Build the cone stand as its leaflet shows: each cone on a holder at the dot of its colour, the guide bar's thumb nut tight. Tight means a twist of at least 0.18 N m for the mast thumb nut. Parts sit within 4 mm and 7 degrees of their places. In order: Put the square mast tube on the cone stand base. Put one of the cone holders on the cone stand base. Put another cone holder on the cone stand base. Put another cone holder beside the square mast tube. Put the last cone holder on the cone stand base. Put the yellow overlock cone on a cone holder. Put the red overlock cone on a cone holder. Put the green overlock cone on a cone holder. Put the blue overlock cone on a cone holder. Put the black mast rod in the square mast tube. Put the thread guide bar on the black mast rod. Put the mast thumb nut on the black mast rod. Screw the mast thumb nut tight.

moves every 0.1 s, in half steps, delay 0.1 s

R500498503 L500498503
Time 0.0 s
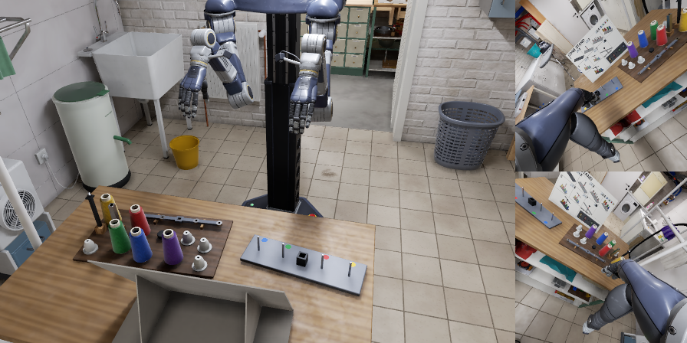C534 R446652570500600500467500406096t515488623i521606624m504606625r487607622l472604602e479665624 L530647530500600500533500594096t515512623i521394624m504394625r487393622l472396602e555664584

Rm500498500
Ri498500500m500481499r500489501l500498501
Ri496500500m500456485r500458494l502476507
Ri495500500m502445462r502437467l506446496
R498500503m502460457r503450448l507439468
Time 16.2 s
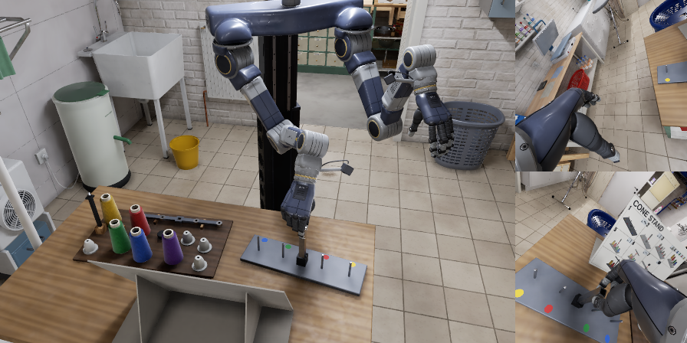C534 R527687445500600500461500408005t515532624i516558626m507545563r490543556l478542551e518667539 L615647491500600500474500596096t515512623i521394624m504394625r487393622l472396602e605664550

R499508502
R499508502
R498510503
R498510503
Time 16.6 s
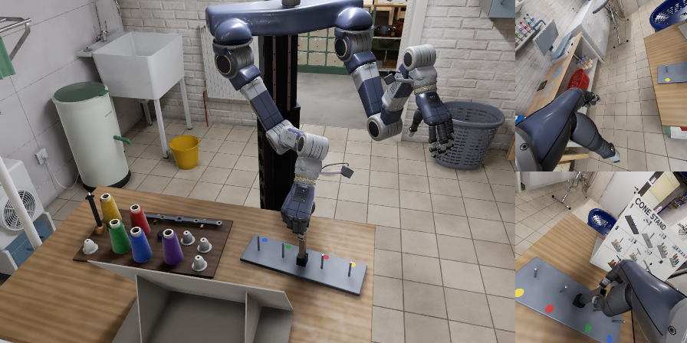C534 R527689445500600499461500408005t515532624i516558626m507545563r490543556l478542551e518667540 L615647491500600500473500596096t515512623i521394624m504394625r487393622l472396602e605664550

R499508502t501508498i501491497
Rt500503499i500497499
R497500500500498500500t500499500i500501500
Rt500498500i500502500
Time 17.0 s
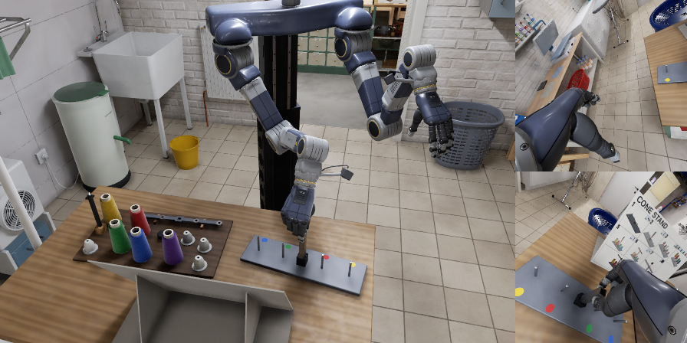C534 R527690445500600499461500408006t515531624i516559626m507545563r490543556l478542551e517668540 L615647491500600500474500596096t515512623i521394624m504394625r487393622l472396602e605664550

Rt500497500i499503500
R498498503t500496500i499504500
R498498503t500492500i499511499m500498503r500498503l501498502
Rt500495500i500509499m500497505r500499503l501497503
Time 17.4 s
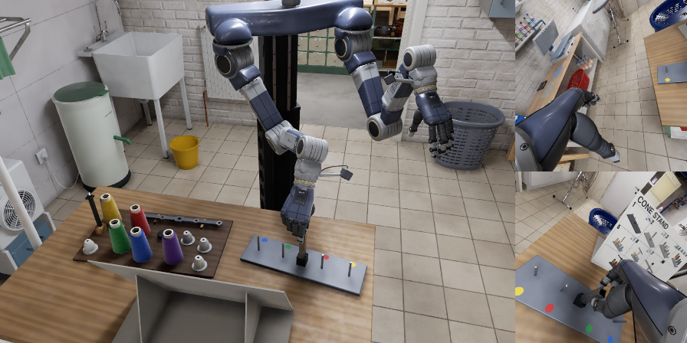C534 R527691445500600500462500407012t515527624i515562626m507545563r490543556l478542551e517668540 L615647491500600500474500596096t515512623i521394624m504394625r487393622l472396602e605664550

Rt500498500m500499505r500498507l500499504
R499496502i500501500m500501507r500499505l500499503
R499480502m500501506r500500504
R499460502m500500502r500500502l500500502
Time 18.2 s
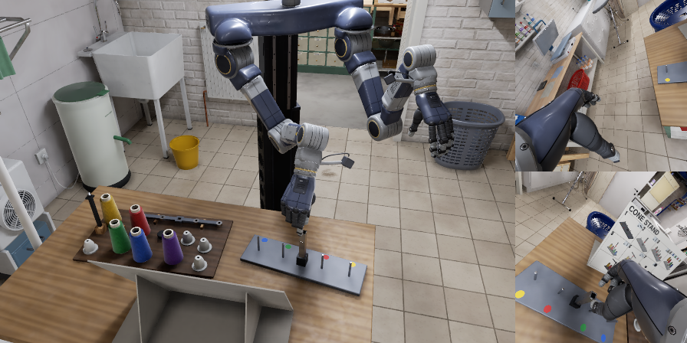C534 R527681445500600499462499407018t515524624i515570625m506543573r490541565l478539558e519665538 L615647491500600500473500596096t515512623i521394624m504394625r487393622l472396602e605664550

R499498502l501500502
hold
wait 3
R500500503
hold
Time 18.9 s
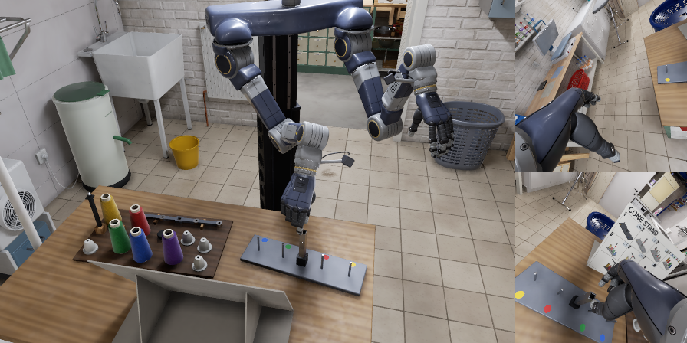C534 R527680445500600500462500407018t515524624i515570625m507543574r490541566l479539560e520665538 L615647491500600500474500596096t515512623i521394624m504394625r487393622l472396602e605664550

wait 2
Rt500499500i500502500m500500501
Rt500492502i501511502m499501510
Rt500479502i503522502m498515535
Rt500471499i506529499m497543547
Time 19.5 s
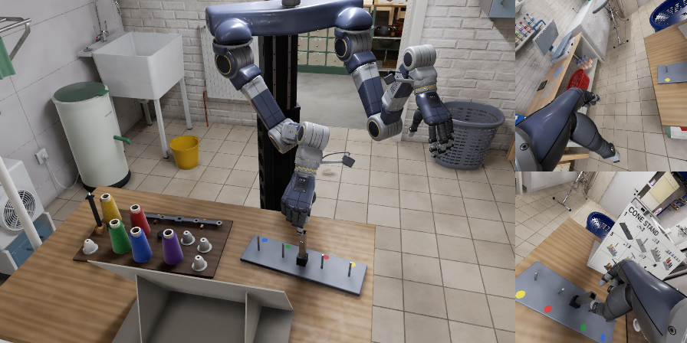C534 R527681445500600500462500407022t515522625i515574626m506543577r490541566l479539560e520665538 L615647491500600500473500596096t515512623i521394624m504394625r487393622l472396602e605664550

Rt500473497i505523497m499557538
Ri506514497m502542515
Rm503524501
Rm502511499
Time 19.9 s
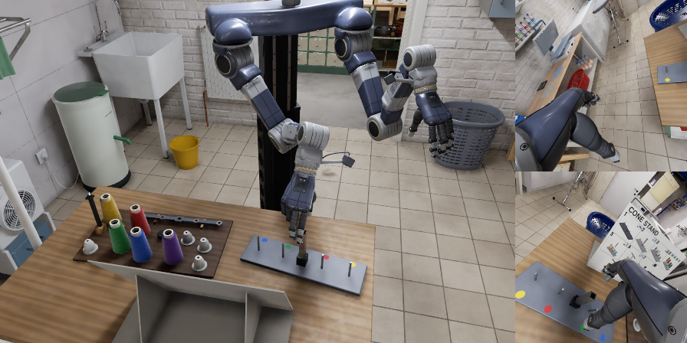C534 R527681445500600500462500407095t515490624i522604625m505596626r490541566l479539560e520665538 L615647491500600500473500596096t515512623i521394624m504394625r487393622l472396602e605664550

Rm500506500
hold
R489500502500498500500t500511501i500493501m500492500
R470506500500494500500t500516501i500488501m500488500
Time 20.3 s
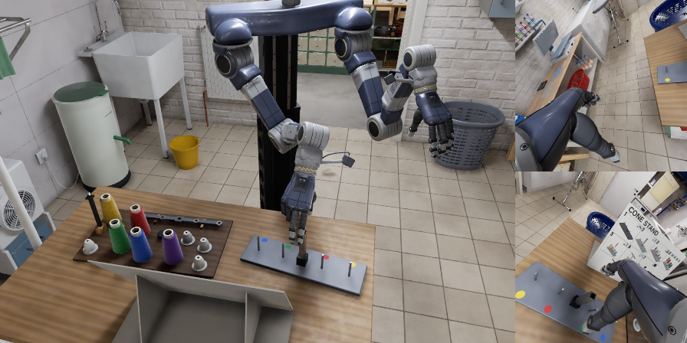C534 R527681445500600500462500407096t515488623i524606624m506606625r490541566l479539560e520665538 L615647491500600500474500596096t515512623i521394624m504394625r487393622l472396602e605664550

R447512501500488500500t500515501i500487501m500488500
R422516502500482500500t500512500i500488500m500488500
R403520501500478500500t500514500i500488500m500488500e464524506
R398522500500476500500t500512500i500489500m500488500
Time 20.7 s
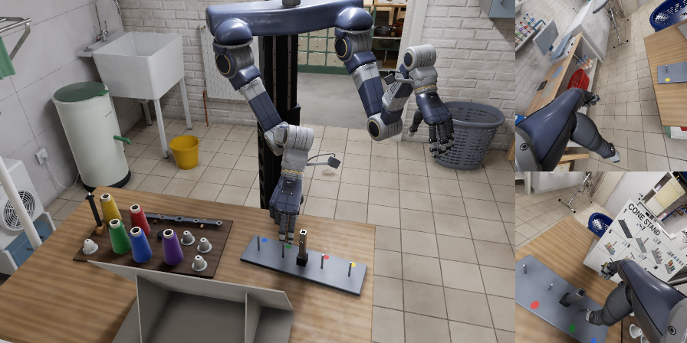C534 R517683445500600500470500405071t515505624i524591626m506592625r490541566l479539560e514669539 L615647491500600500474500596096t515512623i521394624m504394625r487393622l472396602e605664550

R398522500500476500500t500505500i500490500m500489500
R398522500500476500500t500503500i500495500m500495500
R398522500498476499500t500499500i500499500m500499500
R400524502500474500500t500505499i500498499m500498499r500500499l500500499
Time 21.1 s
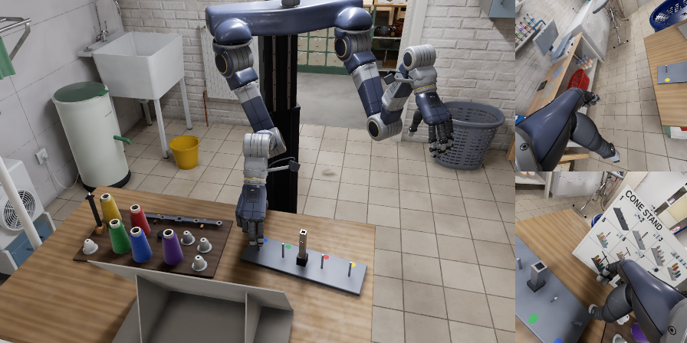C534 R494688445500600500488500401048t515516624i524578626m506578625r490541566l479539560e506673539 L615647491500600500474500596096t515512623i521394624m504394625r487393622l472396602e605664550

R400522502500474500500t500499500i500499500m500499500r500499500l500500499
R400522502500476500500t500504500i500497500m500497500
R400526502500476500500t500499500i500499500m500499500r500500501l500500501
R403528501500476500500e467488461
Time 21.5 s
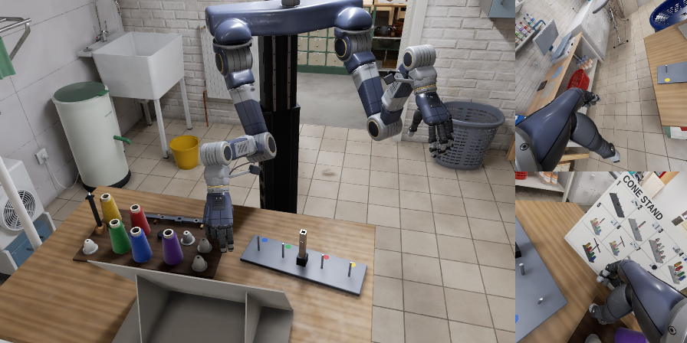C534 R473693445500600500507500400045t515517624i524577625m506577625r490540565l479539559e497674534 L615647491500600500474500596096t515512623i521394624m504394625r487393622l472396602e605664550

R416532501500478500500t500499500i500501500
R440534501499486502500
R466528503499492502500
R488514503
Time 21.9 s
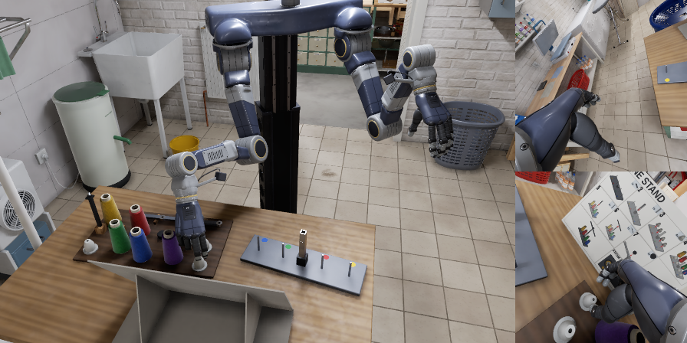C534 R455701445500600500522500402044t515517624i524576625m506576625r490540566l479539560e490672528 L615647491500600500474500596096t515512623i521394624m504394625r487393622l472396602e605664550

hold
R500498503
hold
hold
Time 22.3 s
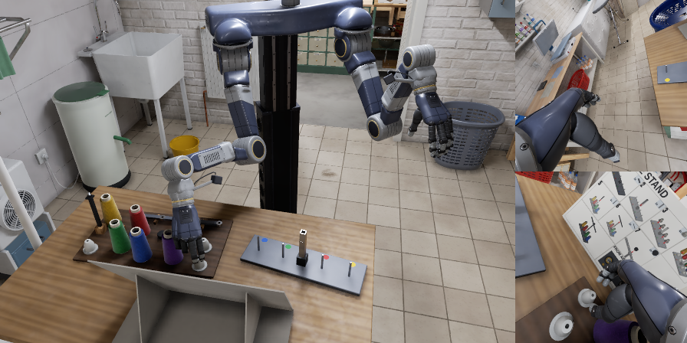C534 R453703445500600500524500403044t515517624i524576625m506576625r490540566l479539560e489672528 L615647491500600500473500596096t515512623i521394624m504394625r487393622l472396602e605664550

R500514500
R500528500
R500536503
R500538503t500504500i500496500m500496500
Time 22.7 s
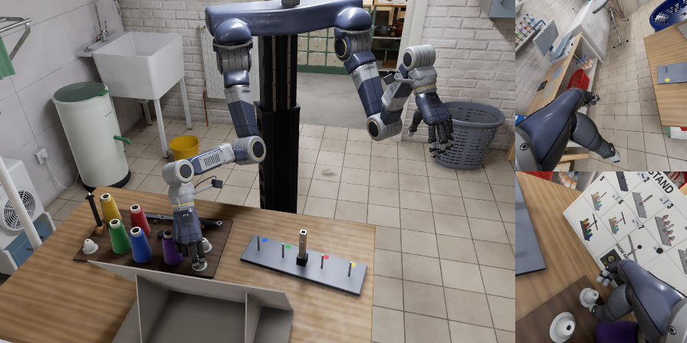C534 R453707445500600500524500403044t515517624i524576625m506576625r490540566l479539560e489672528 L615647491500600500474500596096t515512623i521394624m504394625r487393622l472396602e605664550

R500532503t500505500i500495500
R500520503i500495500m500496500
R500510503t500504500i500495500m500496500
Rt500504500i500495500m500496500
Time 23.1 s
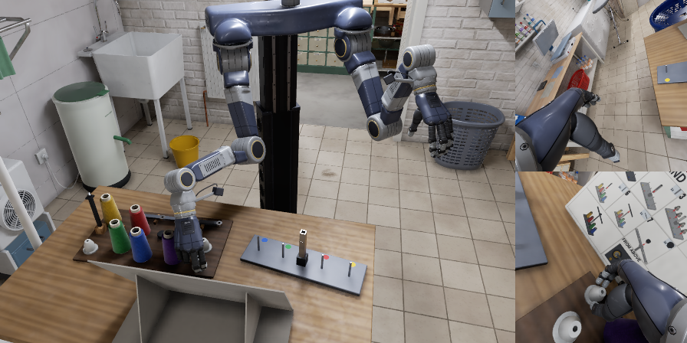C534 R453713445500600500524500403035t515522624i524571625m506572625r490540566l479539560e488674530 L615647491500600500474500596096t515512623i521394624m504394625r487393622l472396602e605664550

Rt500504500i500495500m500496500
Rt500504500i500495500m500496500
Rt500504500i500495500m500496500
Rt500499500i499500500m500496500
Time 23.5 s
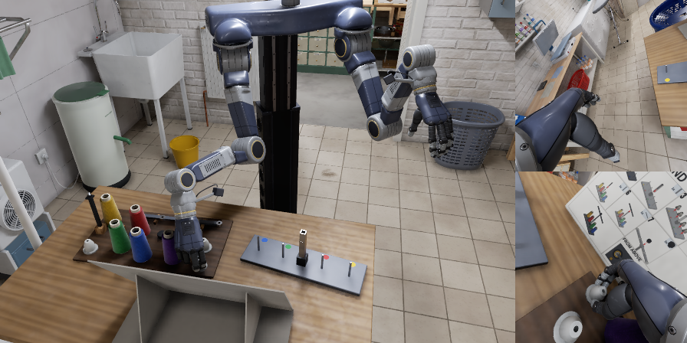C534 R453713445500600500524500403026t515526624i524566626m506567625r490540566l479539560e488674531 L615647491500600500473500596096t515512623i521394624m504394625r487393622l472396602e605664550

Ri500501500m500498500
Rt500506499i500497499m500499500r500500499l500500499
R500496500t501512498i500494499m500498499r500500497l500500497
R502474501t500508498i499496499m500500499l501500497
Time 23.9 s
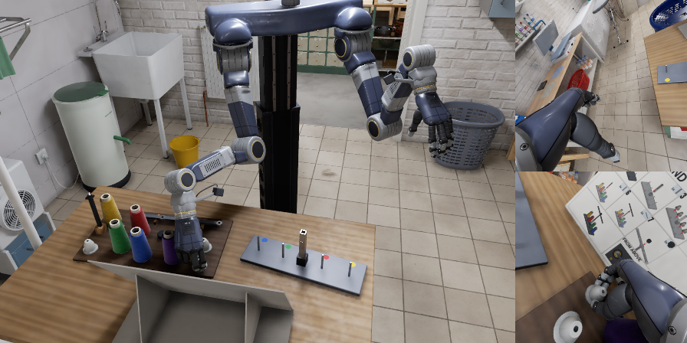C534 R453713445500600500524500403025t515526624i524565625m506565625r490540566l479539559e488674531 L615647491500600500473500596096t515512623i521394624m504394625r487393622l472396602e605664550

R510452500498498499500i499496499m500498499r500500497
R541438498498496499500t501507499i499495499m500497499r500500497l501501497
R571436494500494500500t501508499m500496499
R592444493r500500497l500500498e536492499
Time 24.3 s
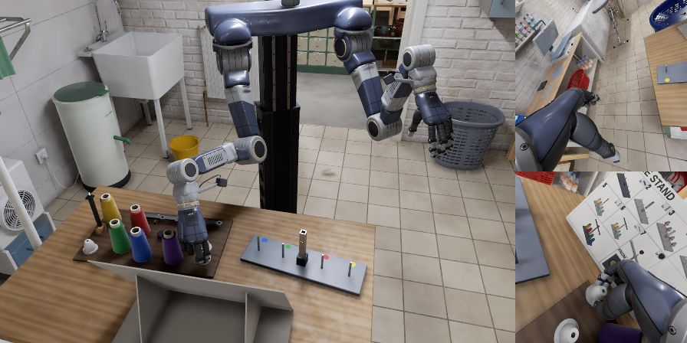C534 R459703444500600500526499403024t515527624i524565626m506566625r491540562l479540556e490673530 L615647491500600500474500596096t515512623i521394624m504394625r487393622l472396602e605664550

R600454491500494500500t501510498i499494499r500500497l500500498
R602458492500494500500t502511497i499493498m500496498l500500498
R600458491500494500500m500495498r499501498l500501498
R599458490501494498500t502511497r499501498
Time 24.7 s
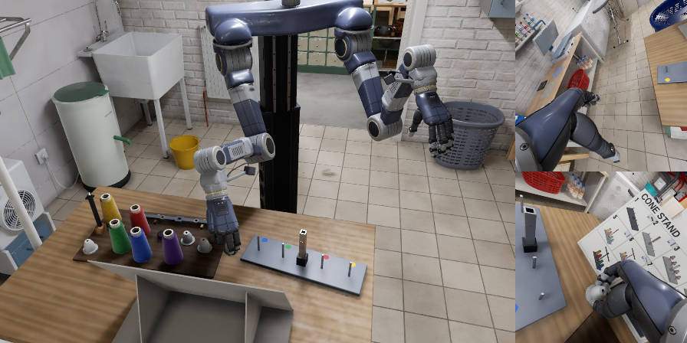C534 R481693441500600500529500404023t515527624i524565626m506565625r491540559l479540553e497672530 L615647491500600500473500596096t515512623i521394624m504394625r487393622l472396602e605664550

R599458490501494498500l500501499
R600458491500494500500
R600458491500494500500r500501499l500501499e540476489
R600456491500494500500e542472486
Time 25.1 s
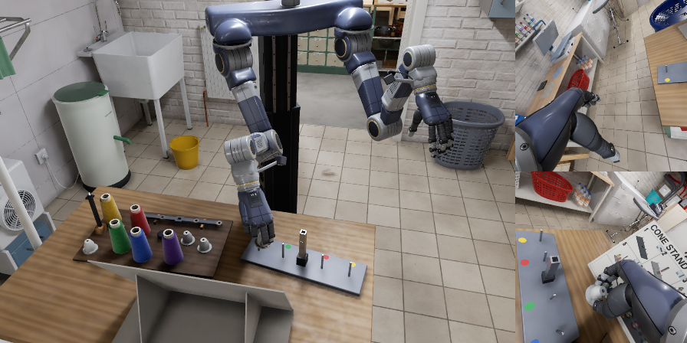C534 R503684439500600500534500406023t515527624i524565626m506565625r490541557l478541552e504669529 L615647491500600500474500596096t515512623i521394624m504394625r487393622l472396602e605664550

R600456491500494500500e539470487
R600458491498494499500r500502499
R600458491498494499500
R599458490
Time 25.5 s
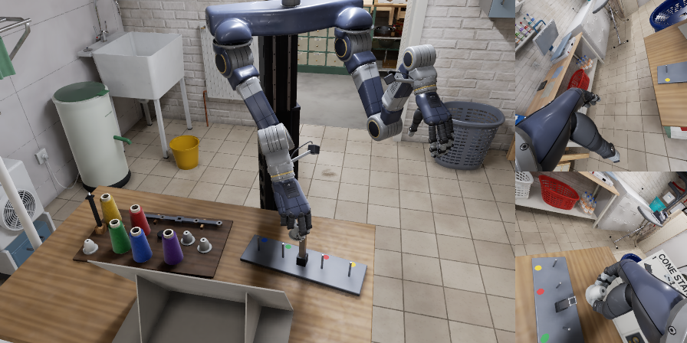C534 R525675436500600500538500407023t515527624i524565626m506565625r490543556l478542551e512663526 L615647491500600500473500596096t515512623i521394624m504394625r487393622l472396602e605664550

R600462491500496500500
R603474491500494500500
R600492491498494499500
R582530493498494499500
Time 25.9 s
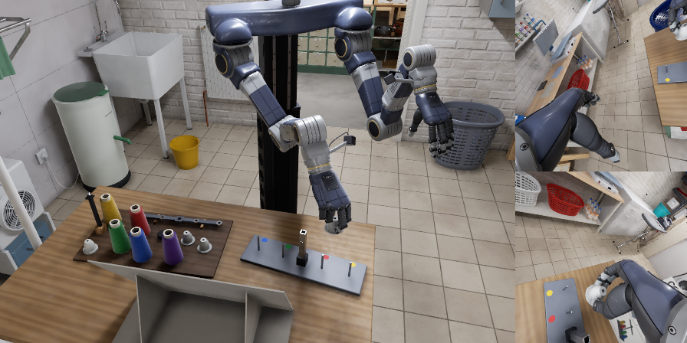C534 R548668433500600500541500409023t515527624i524565626m506565625r490543556l478542551e520654523 L615647491500600500473500596096t515512623i521394624m504394625r487393622l472396602e605664550

R558568495498494499500
R528594498
R506602502500498497500e488526516
R496588502
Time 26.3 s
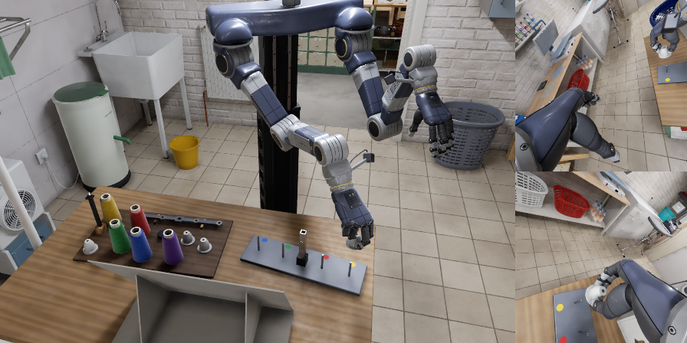C534 R559684432500600500544500410023t515527624i524565626m506565625r490543556l478542551e521654524 L615647491500600500473500596096t515512623i521394624m504394625r487393622l472396602e605664550

R495564504
R495534504
R498510503
R499500502
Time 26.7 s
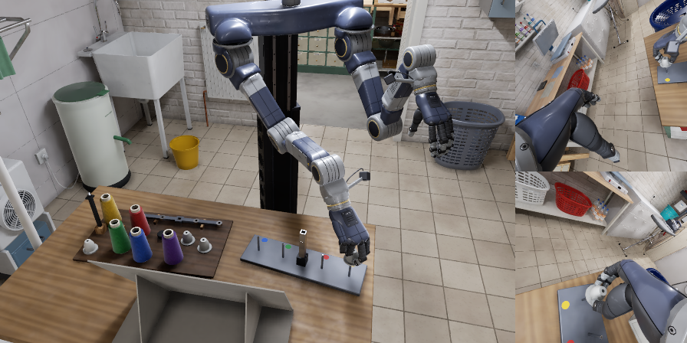C534 R559695432501600500545500411023t515527624i524565626m506565625r490543556l478542551e519658526 L615647491500600500473500596096t515512623i521394624m504394625r487393622l472396602e605664550

hold
hold
R495500504
R495504504
R495506504
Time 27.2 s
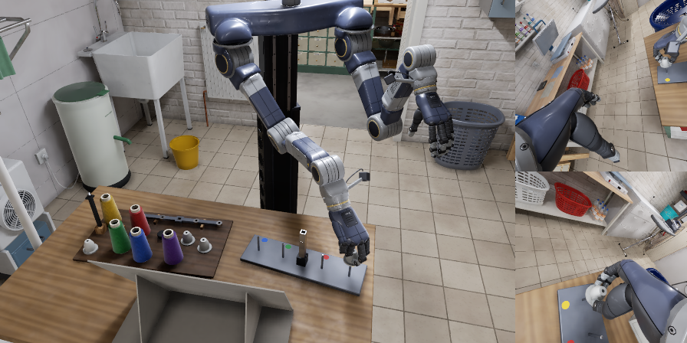C534 R558696432501600500545500411023t515527624i524565626m506565625r490543556l478542551e519658526 L615647491500600500474500596096t515512623i521394624m504394625r487393622l472396602e605664550

R498506503
R499506502
R499506502
R496506502
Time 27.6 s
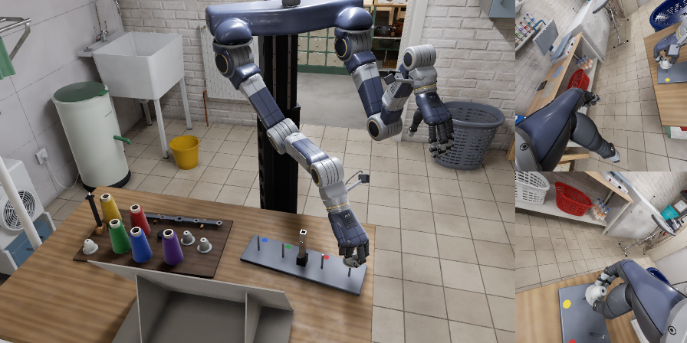C534 R558698432501600500545500411023t515527624i524565626m506565625r490543556l478542551e518659527 L615647491500600500473500596096t515512623i521394624m504394625r487393622l472396602e605664550

R498506503
R499508502
R499508502
R496508502
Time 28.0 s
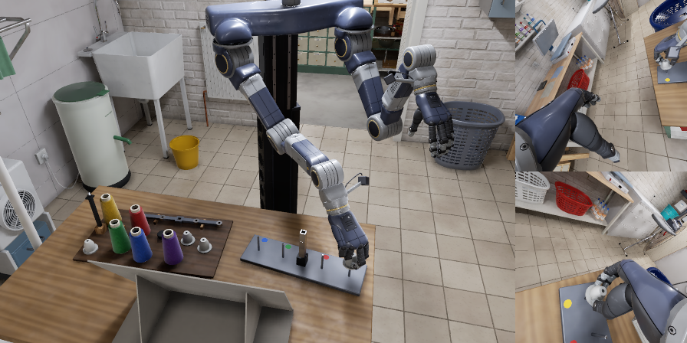C534 R558700432501600500545500411023t515527624i524565626m506565625r490543556l478542551e518659527 L615647491500600500473500596096t515512623i521394624m504394625r487393622l472396602e605664550

R496508502
R498510503
R499510502
R499510502
